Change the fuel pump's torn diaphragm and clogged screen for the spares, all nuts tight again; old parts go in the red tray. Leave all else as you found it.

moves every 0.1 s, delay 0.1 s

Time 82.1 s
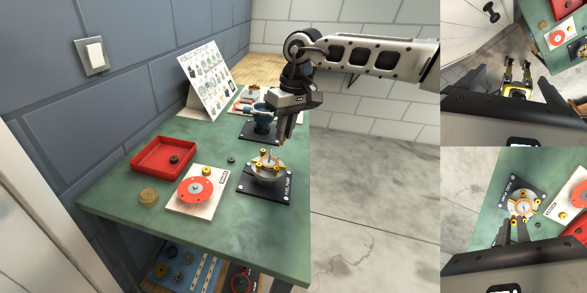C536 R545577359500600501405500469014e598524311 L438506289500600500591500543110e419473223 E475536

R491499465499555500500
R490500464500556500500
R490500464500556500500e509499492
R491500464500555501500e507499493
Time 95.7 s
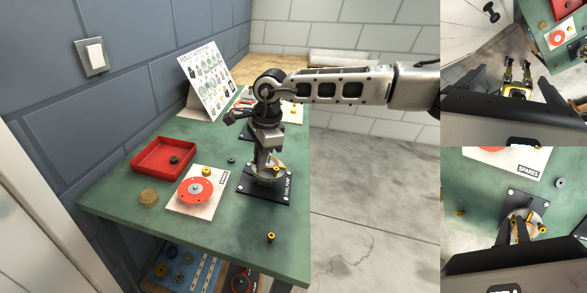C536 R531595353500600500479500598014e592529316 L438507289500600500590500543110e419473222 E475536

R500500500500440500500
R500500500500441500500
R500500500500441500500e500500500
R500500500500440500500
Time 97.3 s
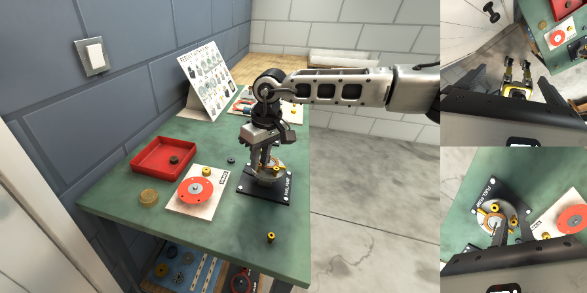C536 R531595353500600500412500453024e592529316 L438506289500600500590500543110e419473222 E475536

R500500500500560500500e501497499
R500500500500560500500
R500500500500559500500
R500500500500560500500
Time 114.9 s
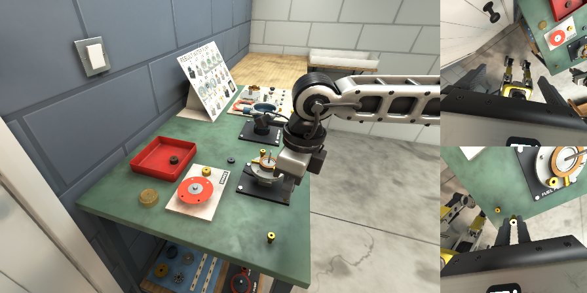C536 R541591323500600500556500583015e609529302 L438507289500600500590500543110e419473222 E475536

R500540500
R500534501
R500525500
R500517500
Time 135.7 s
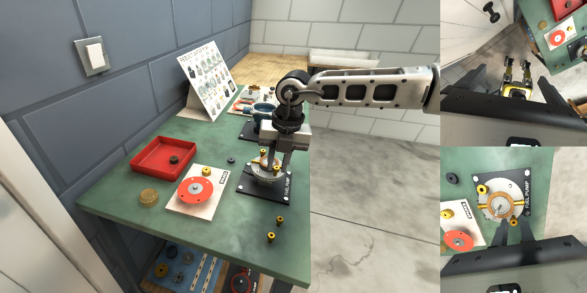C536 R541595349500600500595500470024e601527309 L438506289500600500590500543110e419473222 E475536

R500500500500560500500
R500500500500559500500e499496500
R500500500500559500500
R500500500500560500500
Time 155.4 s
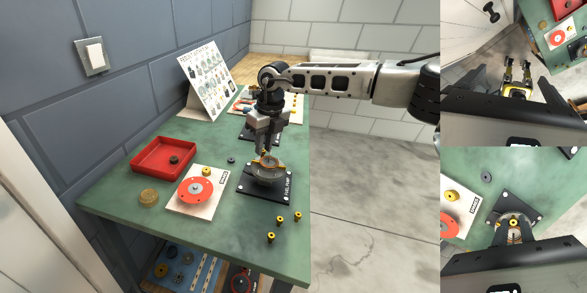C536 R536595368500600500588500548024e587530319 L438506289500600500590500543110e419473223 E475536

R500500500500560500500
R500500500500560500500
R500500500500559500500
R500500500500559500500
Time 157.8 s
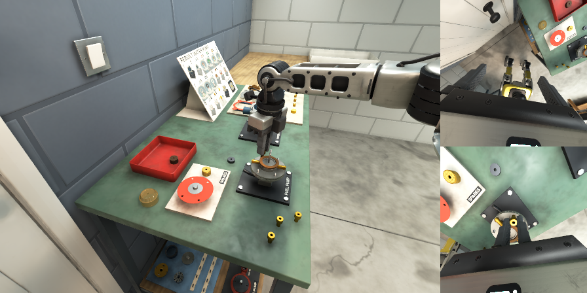C536 R536595368500600500563500578015e587530319 L438506289500600500590500543110e419473223 E475536

R501500500500440500500
R501500500500440500500
R501500500500440500500
R501500500500440500500e500499500
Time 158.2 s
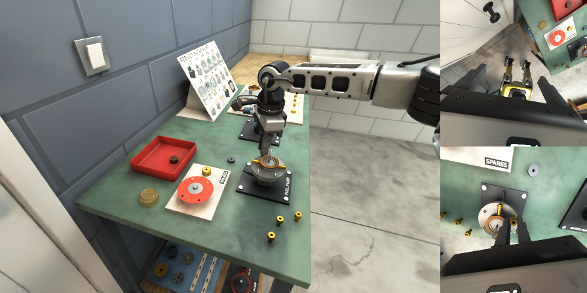C536 R536595368500600500479500598015e587530318 L438506289500600500590500543110e419473223 E475536

R501500501500441500500
R501500501500441500500
R501500501500440500500
R501500501501440500500
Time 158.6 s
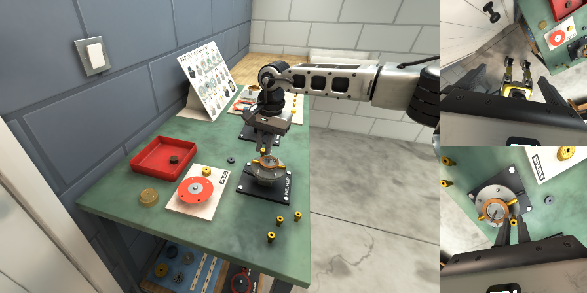C536 R536595368500600500411500546015e587531319 L438506289500600500591500543110e419473223 E475536

R500500501501441500500e500499500
R500500501500441500500
R500500501500444500500
R500500501500465500500
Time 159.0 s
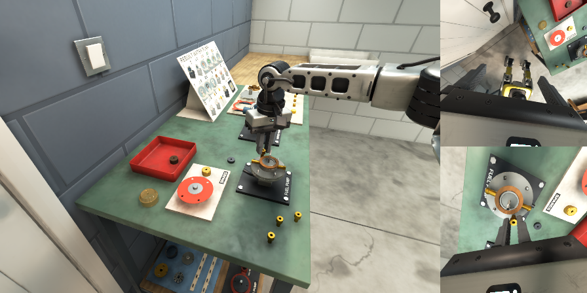C536 R536595368500600500408500460015e587531319 L438506289500600500590500543110e419473223 E475536

R500500501501487500500
hold
hold
R500500501500525500510
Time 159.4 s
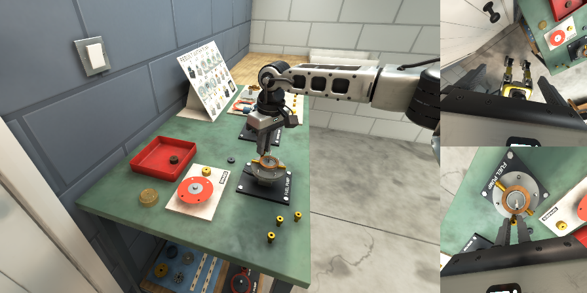C536 R536595368500600500419500442015e588532318 L438506289500600500590500543110e419473223 E475536

R500500501500550500509
R500500500500560500500e499495500
R500500500500560500500
R500499500500559500500
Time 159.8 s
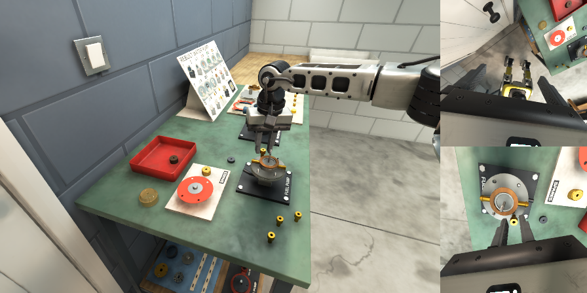C536 R536595368500600500400500496024e587531318 L438506289500600500590500543110e419473222 E475536

R500500500500560500500
R500501500500560500500
R500500500500559500500
R500500500500559500500e500498500
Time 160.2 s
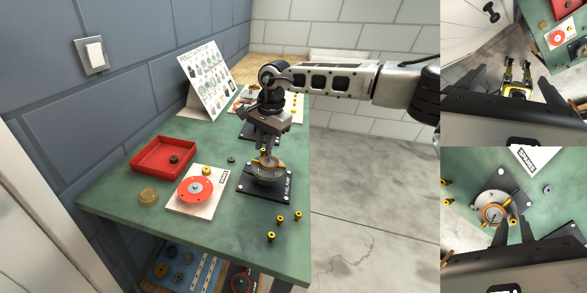C536 R536595368500600500443500582024e587530318 L438506289500600500591500543110e419473223 E475536

R500500500500560500500
R500501499500560500500
R500501500500560500500e499497500
R500500500500560500500
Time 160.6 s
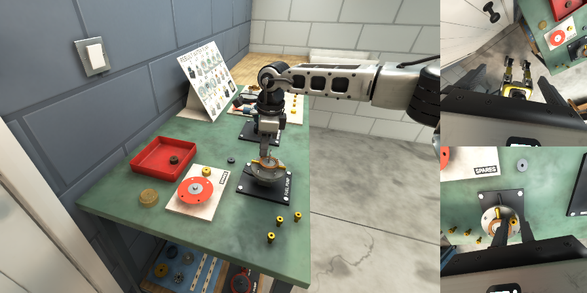C536 R536595368500600500528500596024e587531318 L438507289500600500590500543110e419473222 E475536

R499499500500559500500
R500499500500559500500
R500500500500560500500
R500500500500560500500e499495500
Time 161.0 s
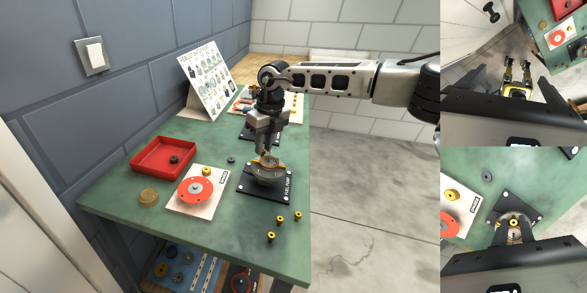C536 R536595368500600500592500539024e587529319 L438506289500600500591500543110e419473223 E475536

R500500500500560500500
R500500500500560500500
R500500500500559500500
R500500500500559500500
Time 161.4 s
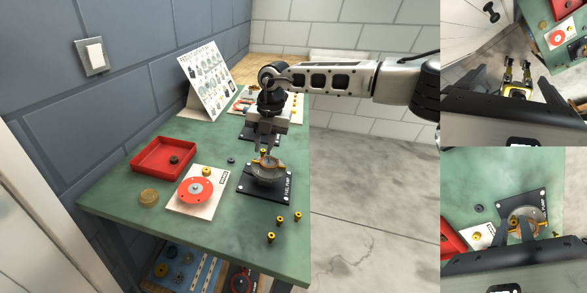C536 R536595368500600500588500452024e587528319 L438506289500600500590500543110e419473223 E475536

R500500500500560500500
R500500500500560500500e499496500
R500500500500559500500
R500500500500559500500
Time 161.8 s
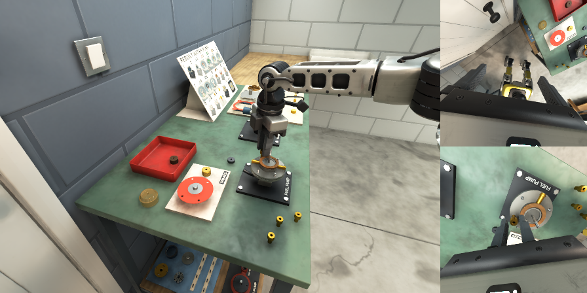C536 R536595368500600500518500402024e587528318 L438506289500600500591500543110e419473222 E475536

R500500500500552500486
R500500500500511500500
R500500500500466500500
R500500500500444500500e499498500
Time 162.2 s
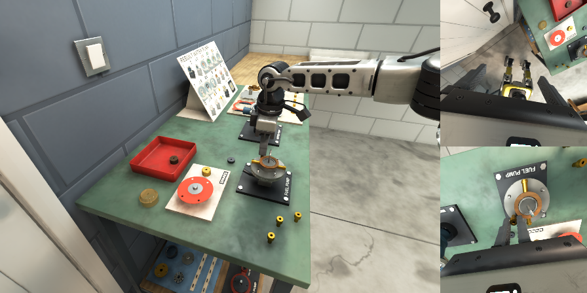C536 R536595368500600500471500404015e587528318 L438507289500600500590500543110e419473223 E475536

R500500500500440500495
R500500500500440500504
R500500500500440500500
R500500500500440500500
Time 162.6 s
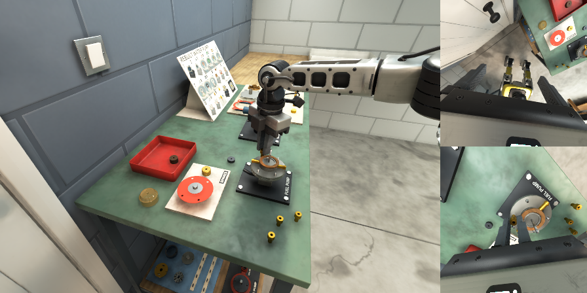C536 R536595368500600500563500422015e587527318 L438506289500600500591500543110e419473223 E475536

R500500500500441500500
R500500500500441500500
R500500500500440500500e500499500
R500500500500440500500
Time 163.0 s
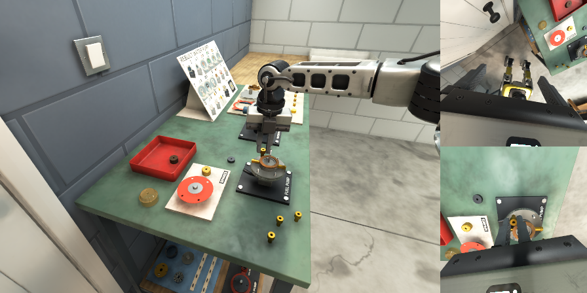C536 R536595368500600500600500500015e587529318 L438506289500600500591500543110e419473223 E475536

R500500500500440500500
R500500500500440500500
R500500500500441500500
R500500500500441500500e501499499
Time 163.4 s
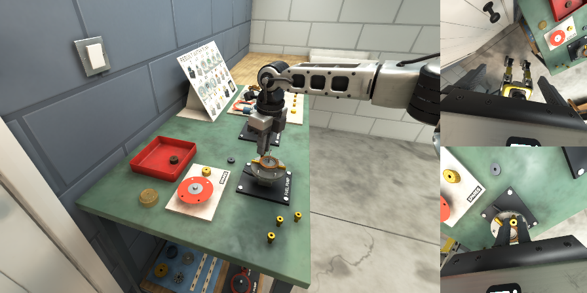C536 R536595368500600500563500578015e587530319 L438507289500600500590500543110e419473222 E475536

R500500500500440500500
R500500500500440500500
R500500500500440500500
R500500500500440500500
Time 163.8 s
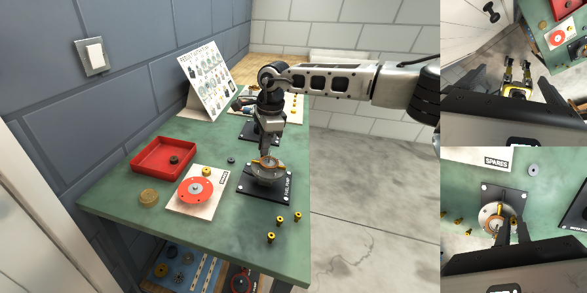C536 R536595368500600500479500598015e587530319 L438506289500600500590500543110e419473222 E475536

R500500500500440500500e500500500
R500500500500441500500
R500500500500441500500
R500500500500440500500
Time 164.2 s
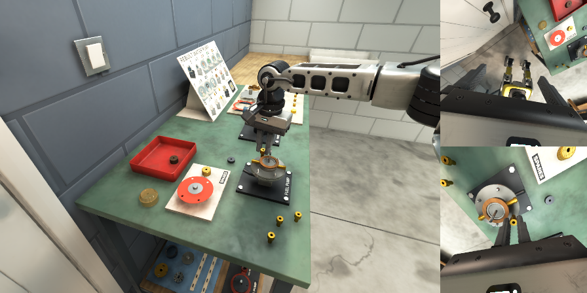C536 R536595368500600500411500546015e587531318 L438506289500600500590500543110e419473223 E475536

R500500500500440500500
R500500500500440500500e501498499
R500500500500444500500
R500500500500465500500
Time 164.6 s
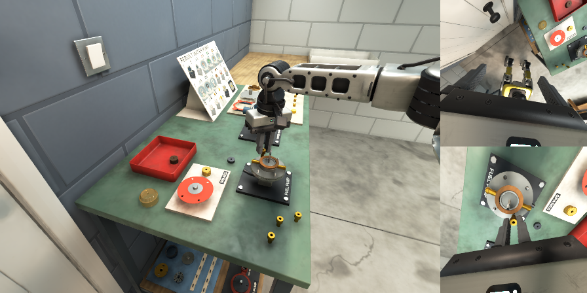C536 R536595368500600500409500460015e588532318 L438506289500600500591500543110e419473223 E475536

hold
R500500500500498500500
hold
hold
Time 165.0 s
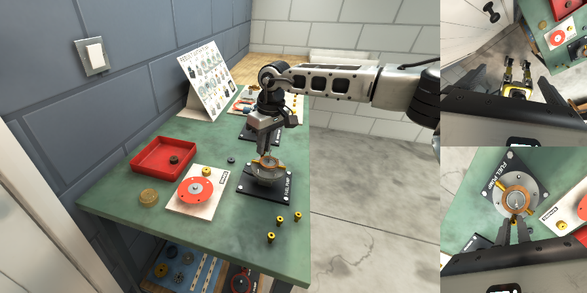C536 R536595368500600500419500442015e588532318 L438506289500600500590500543110e419473223 E475536

R500500500500525500510
R500500500500550500509
R500500500500559500500
R500500500500559500500e499496500
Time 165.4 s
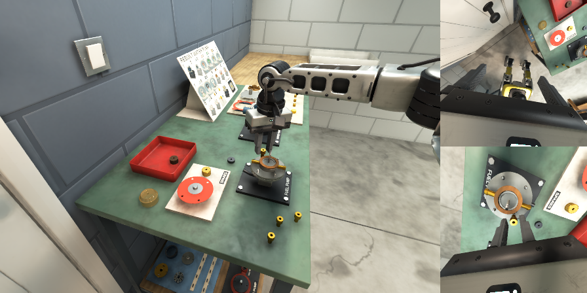C536 R536595368500600500401500485024e588532318 L438506289500600500590500543110e419473222 E475536

R500500500500560500500
R500499501500560500500
R500500500500559500500
R500500500500559500500
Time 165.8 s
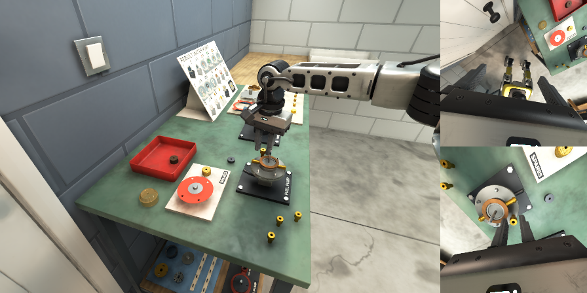C536 R536595368500600500426500567024e587531319 L438506289500600500590500543110e419473223 E475536

R500500500500560501500e500497500
R500500500500560501500
R500500500500560500500
R500500500500560500500
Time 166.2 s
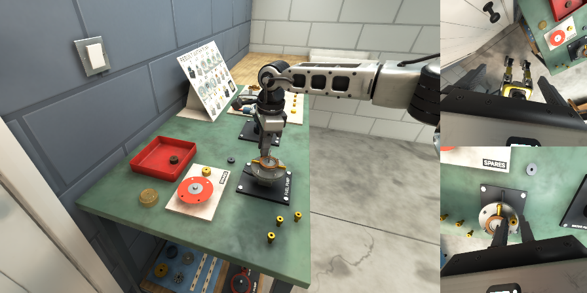C536 R536595368500600500506500600024e587530318 L438506289500600500591500543110e419473223 E475536

R500500500500559500500
R500500500500559500500e499496500
R500500500500560500500
R500500500500560500500
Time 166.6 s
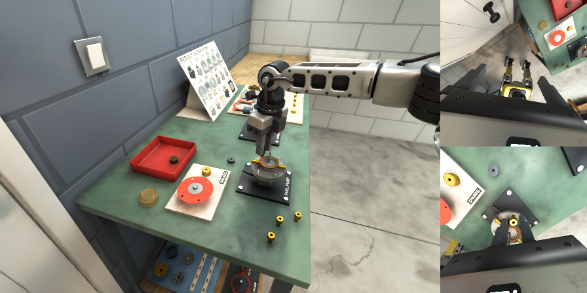C536 R536595368500600500581500558024e587530318 L438506289500600500590500543110e419473222 E475536

R501500500500560500500
R501500500500559500500
R500500500500559500500e499496500
R500500500500560500500
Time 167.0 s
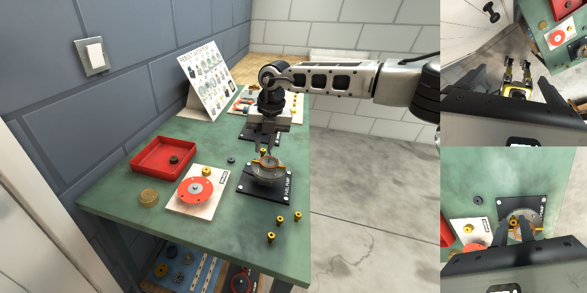C536 R536595368500600500597500474024e587529318 L438506289500600500590500543110e419473222 E475536

R499500500500560500500
R500500500500559500500
R500500500500559500500
R500500500500560500500e498494500
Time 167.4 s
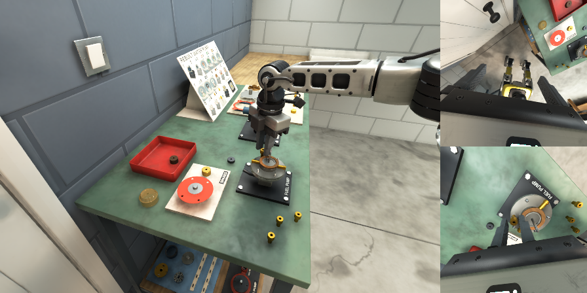C536 R536595368500600500540500409024e587528318 L438506289500600500590500543110e419473223 E475536

R500500500499560500500
R500499500500552500486
R500500499500510500500
R500500500500466500500
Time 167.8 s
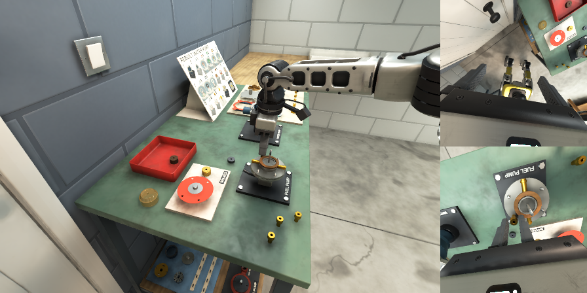C536 R536595368500600500466500406015e586526318 L438506289500600500591500543110e419473223 E475536

R500500500500444500500
R500500500500440500500
R500500500500440500495
R500500500500440500504e500500500
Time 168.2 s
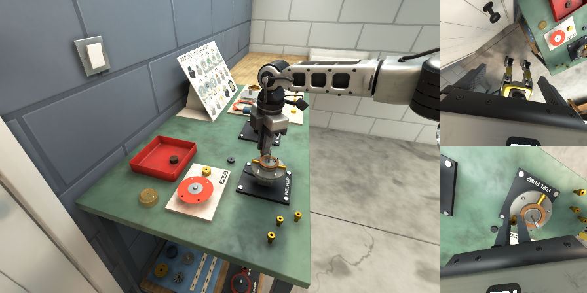C536 R536595368500600500544500410015e587528318 L438506289500600500591500543110e419473223 E475536

R500500500500441500500
R500500500500441500500
R500500500500440500500
R500500500500440500500
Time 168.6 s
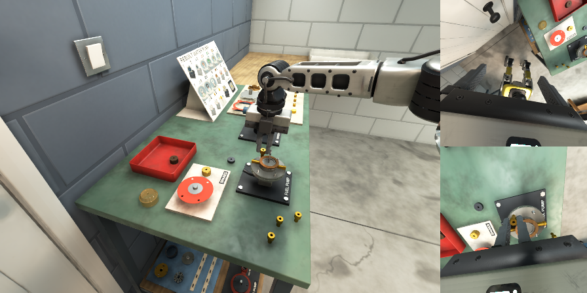C536 R536595368500600500597500478015e587529318 L438506289500600500590500543110e419473222 E475536

R500500500500440500500e501499499
R500500500500440500500
R500500500500440500500
R500500500500441500500
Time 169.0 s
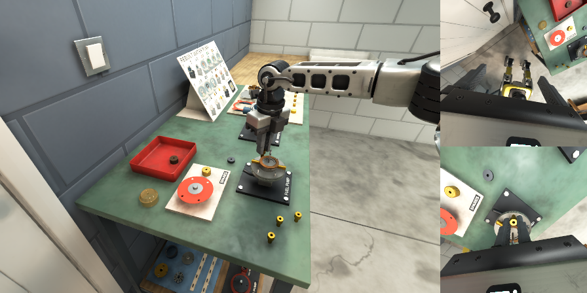C536 R536595368500600500578500562015e587529318 L438506289500600500590500543110e419473223 E475536

R500500500500441500500
R500500500500440500500e501499499
R500500500500440500500
R500500500500440500500
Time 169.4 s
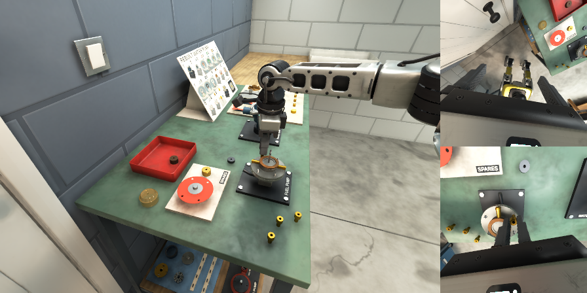C536 R536595368500600500501500600015e587530318 L438506289500600500590500543110e419473223 E475536

R500500500500440500500
R500500500500441500500
R500500500500441500500e501499499
R500500500500440500500
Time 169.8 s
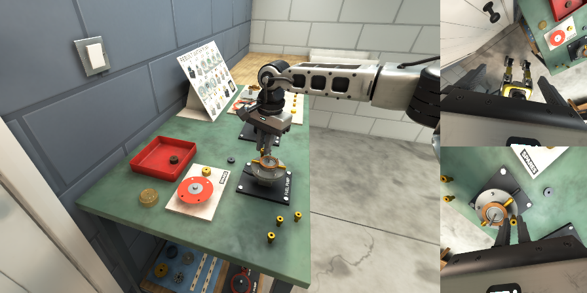C536 R536595368500600500423500564015e587531318 L438506289500600500590500543110e419473223 E475536

R500500501500440500500
R500500501500440500500
R500500500500440500500
R500500500500445500500
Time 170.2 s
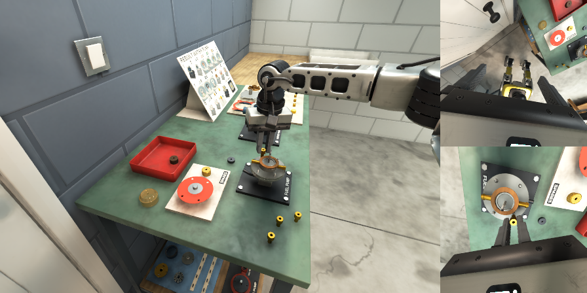C536 R536595368500600500402500480015e587532319 L438506289500600500590500543110e419473223 E475536

R500500500500465500500e501498499
R500500500500487500500
hold
hold
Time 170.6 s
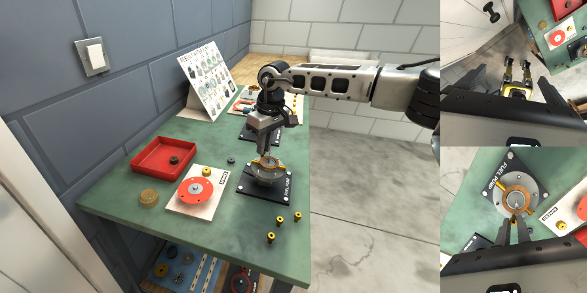C536 R536595368500600500419500441015e587532319 L438507289500600500590500543110e419473222 E475536

R500500500500525500510
R500500500500550500509
R500500500500559500500
R500500500500559500500e499496500
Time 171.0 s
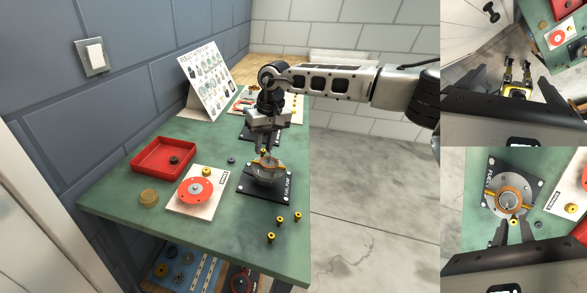C536 R536595368500600500401500484024e587532318 L438507289500600500590500543110e419473222 E475536

R500500500500560500500
R500500501500560500500
R500500500500560500500
R500500500500560500500
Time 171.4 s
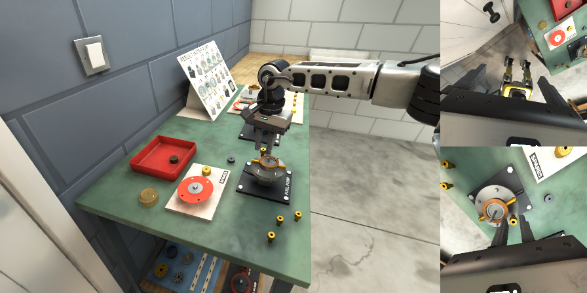C536 R536594368500600500426500567024e587530319 L438506289500600500591500543110e419473223 E475536

R501500500500560500500
R501501500500560500500e500497500
R500500500500560500500
R499500500500559500500
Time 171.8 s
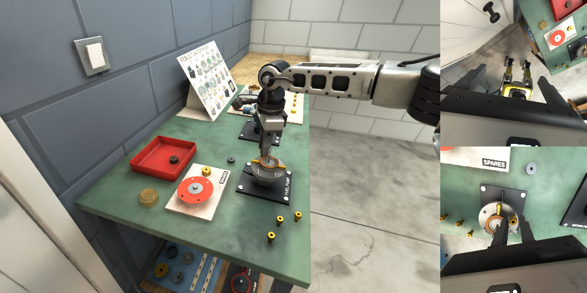C536 R536595368500600500506500600024e587531318 L438506289500600500591500542110e419473222 E475536

R500500500500559500500
R500500500500560500500e499495500
R500500500500560500500
R500499500501560500500
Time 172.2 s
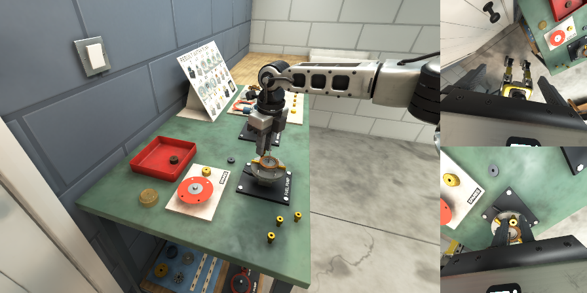C536 R536595368500600500582500558024e587529318 L438506289500600500590500543110e419473222 E475536

R500500500500560500500
R500500500500552500486
R500500500500510500500
R500500500500465500500
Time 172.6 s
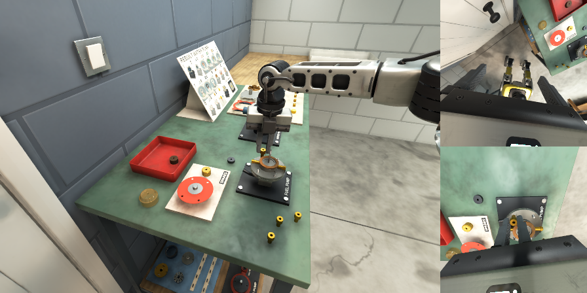C536 R536595368500600500599500488016e587529318 L438506289500600500590500543110e419473222 E475536

R500499500500444500500
R500499500500441500495e500500500
R500499500500441500504
R501499500500440500500
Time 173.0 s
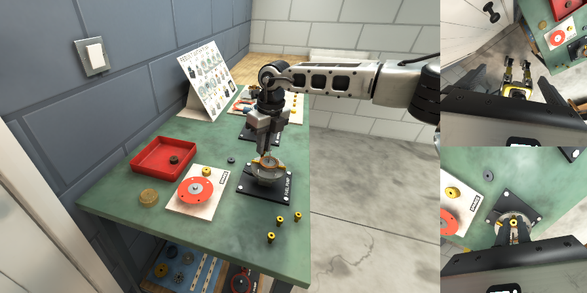C536 R536595368500600500579500561015e587530318 L438507289500600500591500543110e419473222 E475536

R501499500500440500500
R501499500501440500500e500498500
R501498500501440500500
R501498500500440499500
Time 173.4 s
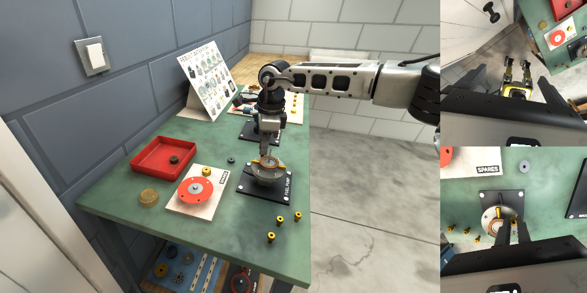C536 R536594368499600500501500600015e587530318 L438506289500600500590500543110e419473222 E475536

R501498500500440499500
R501498501500440500500
R501498501500441500500
R501498501501441500500e500498500
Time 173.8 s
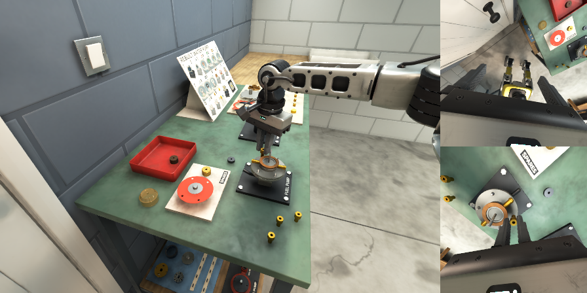C536 R536594368500600499423500564015e587531318 L438506289500600500591500543110e419473223 E475536

R501497501501440500500
R500497501501440500500
R500498500500440500500
R500500500500444500500
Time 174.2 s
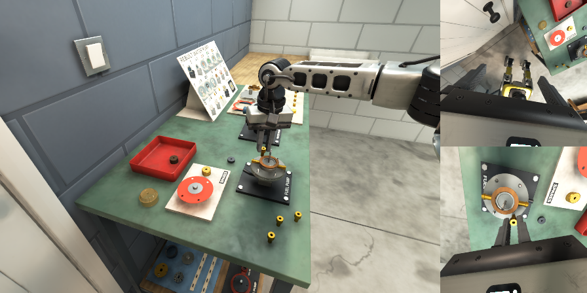C536 R536594368500600500402500480015e588531318 L438506289500600500591500543110e419473223 E475536

R500500500500465500500
hold
R500500500500498500500
hold
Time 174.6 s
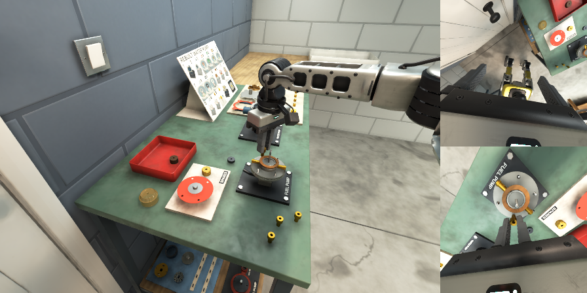C536 R536593368500600500419500442015e588532318 L438506289500600500591500543110e419473223 E475536

hold
R500492500
R500483500
R500474500
